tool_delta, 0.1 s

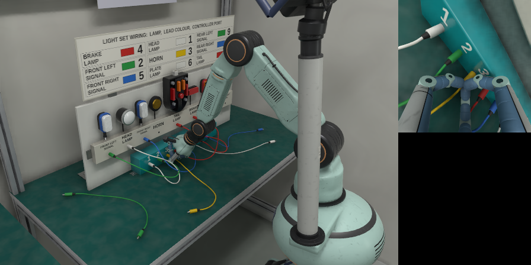R -102 740 1247, -52 78 36, 33 -21 92, 1, tips 0 -9 133, 5 3 129, -8 7 133. Base. Camera 774, 1 44 90, 100 -2 0

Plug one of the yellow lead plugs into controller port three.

R507504505500500500499t500506495i497497498m509493493 B500500500
